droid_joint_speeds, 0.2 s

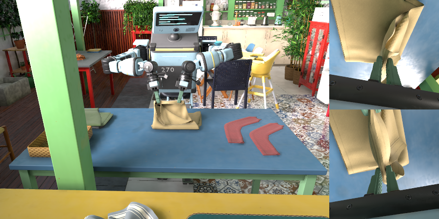R joints 111 34 -84 106 77 -78 -20, 530 -92 136, 24 21 -95, 97 0 25, 11. L joints 129 25 -106 100 -91 59 -16, 535 32 140, 24 -26 -94, 97 -1 25, 11. Torso joints 407. Base. Camera 1936 23 663, -92 -5 -38, -5 100 -2

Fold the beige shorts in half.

[0.00, -0.01, 0.00, -0.02, 0.00, 0.00, -0.01, 0.94, -0.01, 0.00, 0.00, -0.01, 0.01, 0.00, -0.02, 0.95, 0.000, -0.099, 0.000, 0.00]
